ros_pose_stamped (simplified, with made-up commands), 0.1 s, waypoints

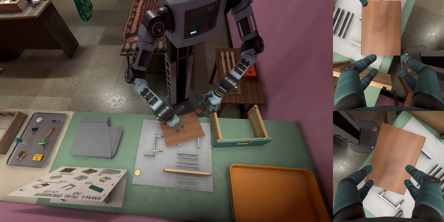R 408 -305 143, -7 29 -96, 99 15 -3, 69, tips 19 -42 131, 19 43 131, -19 45 132, -19 -43 131. L 413 -111 163, -7 -40 -92, -99 17 0, 50, tips 19 33 131, 19 -33 131, -19 -33 131, -19 33 131. Base. Camera 727 -464 947, -45 16 -88, 44 90 -6
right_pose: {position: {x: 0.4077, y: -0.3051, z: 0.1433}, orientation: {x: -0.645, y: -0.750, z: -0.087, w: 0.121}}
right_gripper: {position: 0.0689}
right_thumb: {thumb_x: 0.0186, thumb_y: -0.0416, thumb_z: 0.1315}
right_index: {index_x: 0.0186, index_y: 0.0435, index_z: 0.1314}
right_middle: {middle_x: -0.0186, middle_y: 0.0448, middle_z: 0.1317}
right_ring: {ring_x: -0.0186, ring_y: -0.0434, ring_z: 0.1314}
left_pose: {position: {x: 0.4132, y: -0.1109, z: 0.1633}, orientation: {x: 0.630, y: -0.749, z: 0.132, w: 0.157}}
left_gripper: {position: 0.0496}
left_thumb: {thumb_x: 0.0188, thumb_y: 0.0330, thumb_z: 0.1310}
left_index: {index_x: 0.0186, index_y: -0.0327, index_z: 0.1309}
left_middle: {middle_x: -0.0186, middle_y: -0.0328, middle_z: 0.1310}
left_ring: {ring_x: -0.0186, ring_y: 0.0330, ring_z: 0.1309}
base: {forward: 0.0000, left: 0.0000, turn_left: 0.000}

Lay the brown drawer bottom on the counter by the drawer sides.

right_pose: {position: {x: 0.3789, y: -0.3461, z: 0.1507}, orientation: {x: -0.703, y: -0.688, z: -0.125, w: 0.129}}
right_gripper: {position: 0.0557}
right_thumb: {thumb_x: 0.0186, thumb_y: -0.0343, thumb_z: 0.1315}
right_index: {index_x: 0.0186, index_y: 0.0355, index_z: 0.1314}
right_middle: {middle_x: -0.0186, middle_y: 0.0376, middle_z: 0.1317}
right_ring: {ring_x: -0.0186, ring_y: -0.0354, ring_z: 0.1314}
left_pose: {position: {x: 0.4003, y: -0.1344, z: 0.1393}, orientation: {x: 0.634, y: -0.746, z: 0.135, w: 0.155}}
left_gripper: {position: 0.0515}
left_thumb: {thumb_x: 0.0187, thumb_y: 0.0329, thumb_z: 0.1316}
left_index: {index_x: 0.0186, index_y: -0.0331, index_z: 0.1309}
left_middle: {middle_x: -0.0186, middle_y: -0.0331, middle_z: 0.1311}
left_ring: {ring_x: -0.0186, ring_y: 0.0334, ring_z: 0.1315}
base: {forward: -0.0006, left: 0.0004, turn_left: 0.000}
